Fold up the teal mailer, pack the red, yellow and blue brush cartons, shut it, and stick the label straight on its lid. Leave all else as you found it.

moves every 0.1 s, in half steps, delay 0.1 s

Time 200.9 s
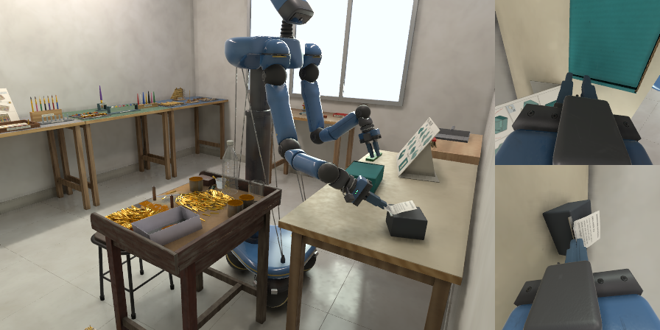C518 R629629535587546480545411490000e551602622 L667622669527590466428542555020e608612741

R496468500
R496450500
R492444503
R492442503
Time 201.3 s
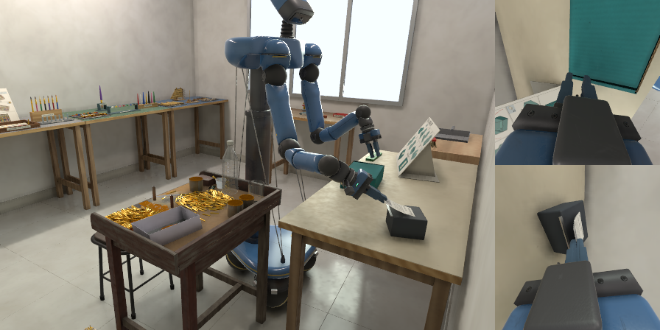C518 R627620535586547480546412490000e551602622 L667622669527590466428542555020e608612741

R492444501
R492446501
R496468502
hold
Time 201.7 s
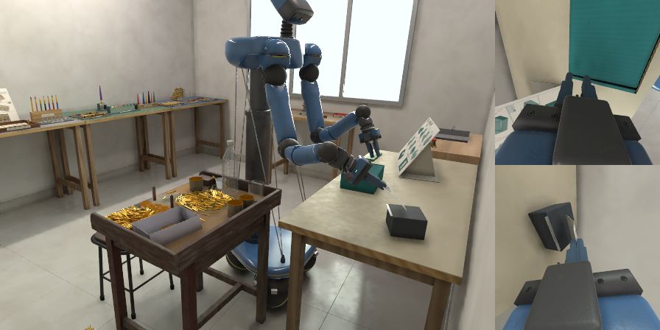C518 R626610536586547480546412490000e551601621 L667622669527590466428542555020e608612741

R500498500
hold
hold
hold
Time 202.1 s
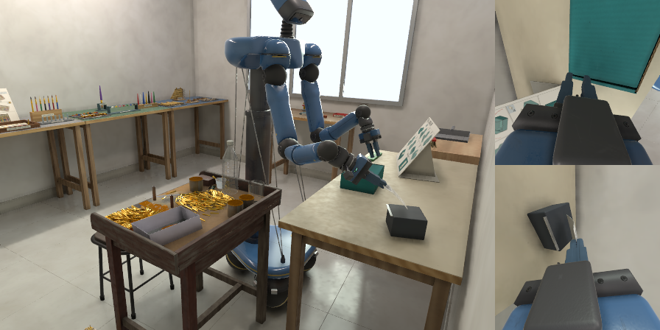C518 R626610536586547480546412490000e551601621 L667622669527590466428542555020e608612741

R500496500 L500496500
R500484500e500486500 L500484500e500486500
R500468500e500468500 L500468500e500468500
R500456502e500458500 L500456500e500458500
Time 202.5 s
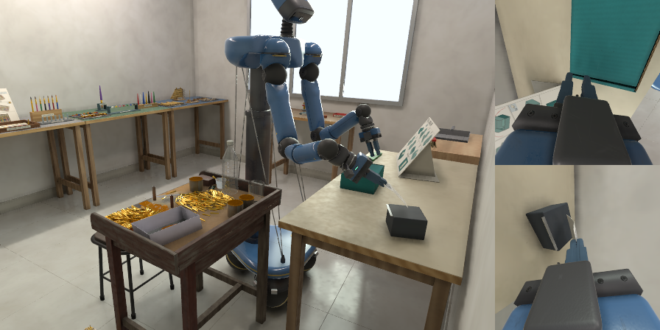C518 R626606536586547480546412490000e551597621 L667618669527590466428542555020e608609740

R500448502e500456498 L498448500e502456496
R500450502e500458498 L498448500e502458496
R500458500e500460500 L500458500e500460500
R500462500e500460500 L500462500e500460500
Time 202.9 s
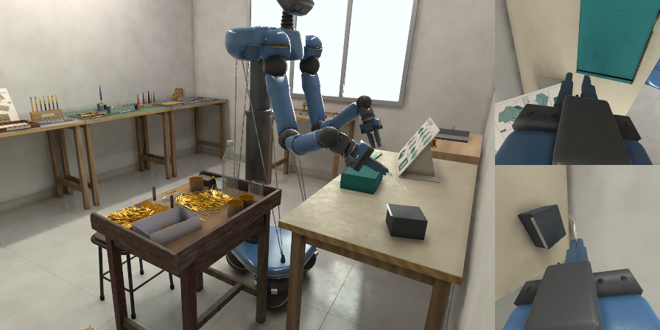C518 R626595536586547480546412490000e551588621 L667608669528590466428543555020e609599740

R500458500e500460500 L500460500e500460500
R500460500e500460500 L500460500e500460500
R500464500e500460502 L500464502e498460502
R500474500e498462504 L500474502e496462506
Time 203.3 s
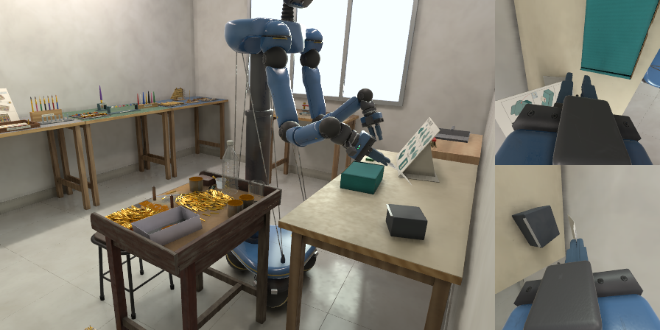C518 R626587536586547480546412490000e551579621 L667599669527590466428542555020e608591740

R500488502 L500488500
hold
hold
R500498498
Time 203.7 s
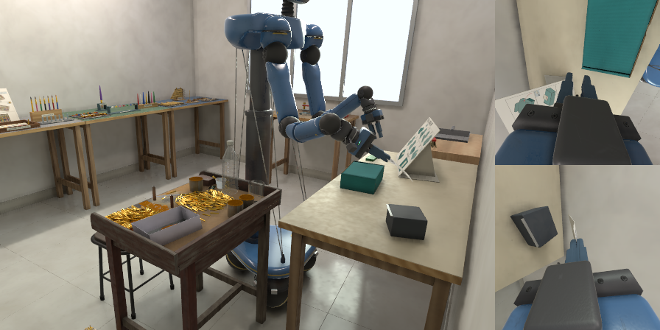C518 R626586536586547480546412490000e551577621 L667598669527590466428542555020e608588741

hold
R499500508 L498504500502500500500
R505508550500504500500 L493534491511494511500
R510518595500508500500 L487566483523488522500
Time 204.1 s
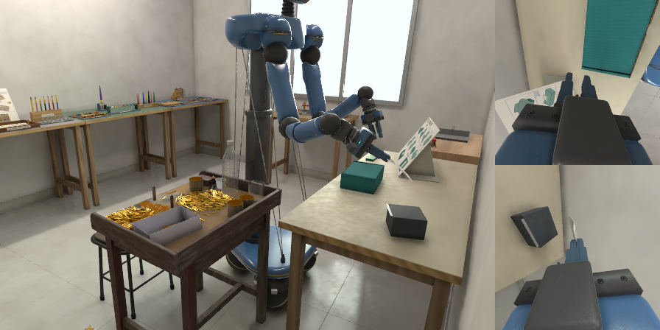C518 R626586540586547479546412489000e550579625 L666601668525592470425538555020e609588739

R512524613500508500500 L485580479528488526500
R514524615500508500500 L483580479528488528500
R514524615500508498500 L483580479528486528500
R512524615500508498500 L485574481526486524500
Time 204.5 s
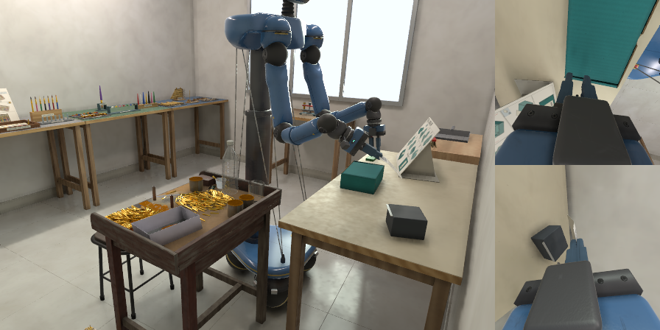C518 R629592566584547473545412486000e545589649 L663619663507600493415509552020e614583729

R510522613500508500500 L489544489515492515500
R512522613500506500500
R512522617500506498500
R512522617500508498500 L500498500
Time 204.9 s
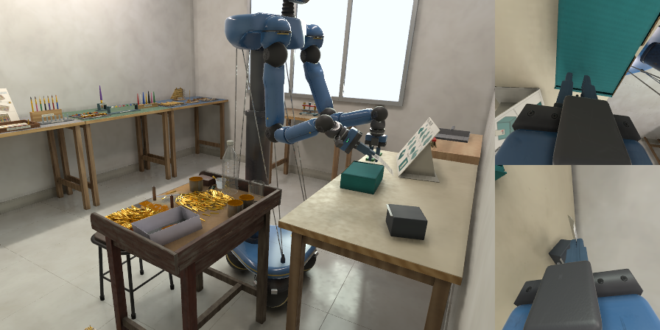C518 R632597591582547468544412483000e535592669 L661625662500600500413500549020e616581726

R512524615500508500500
R512524613500508500500
R512524611502508500500
R512524613502508500500
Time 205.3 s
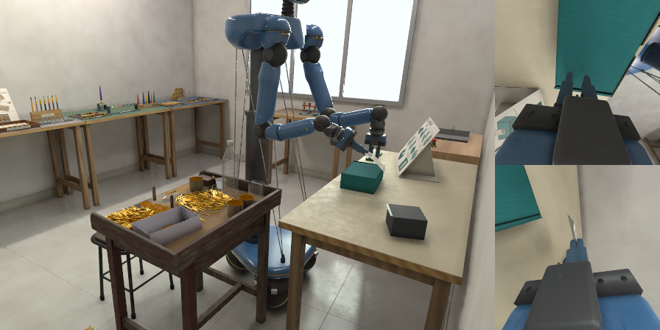C518 R635603616580547463543412480000e520590678 L661625661500600500413500549020e616581726

R512524613500506498500
R512524615500506498500
R512524615500508500500
R513522605500508500500
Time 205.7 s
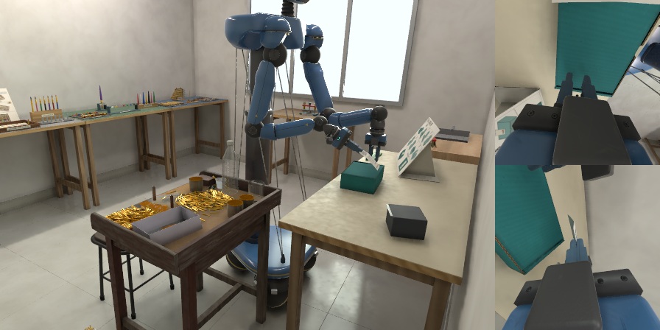C518 R637608642578547458541412478000e512589670 L661625661500600500413500549020e616581726

R510512563
R502504522
R500500502
hold
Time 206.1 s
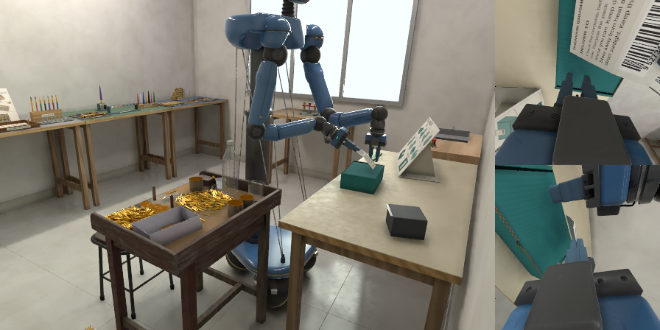C518 R639610650577547456541412477000e514590667 L662625661500600500413500549020e616581726

hold
hold
R506522500
R510542501
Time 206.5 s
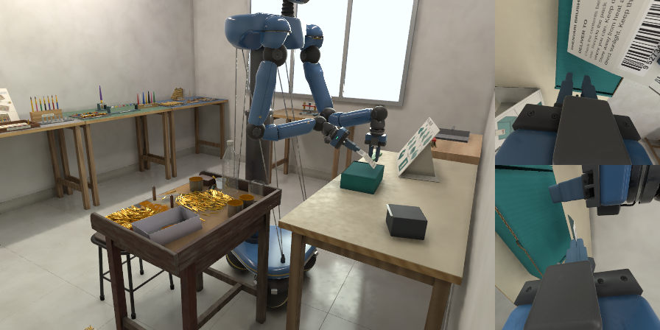C518 R639611650577547457541412477000e514590667 L661625661500600500413500549020e616581726

R500542502
R487536507 L498500496
R483532509 L486500475500500498500
R485528509 L471500454498500496500
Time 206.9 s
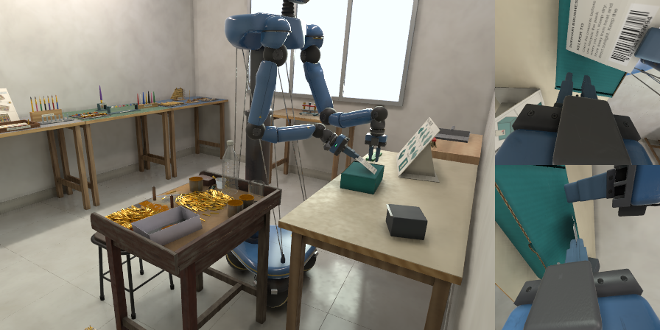C518 R638620651577547457541412477000e513589666 L660625659501600500413501549020e616581724

R485530507 L466502444496500494500
R490532505 L466506442496502494500
R494532504 L468516444496502496500
R496528504500500500512 L473526452496500496500
